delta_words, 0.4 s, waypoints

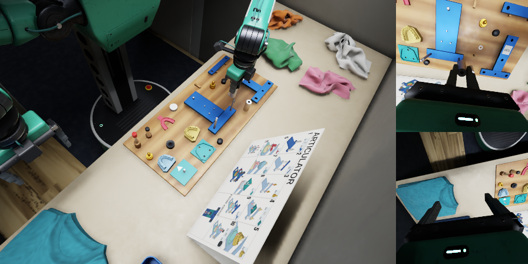R -314 526 211, 0 100 0, 63 0 78, 110. L 182 662 565, 0 100 1, 63 0 78, 21. Base. Camera 1612, 6 87 49, 100 -7 0

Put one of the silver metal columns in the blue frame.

R right 0 L left 64 up 6 near 98 tipaway 0 close 21 B500500500
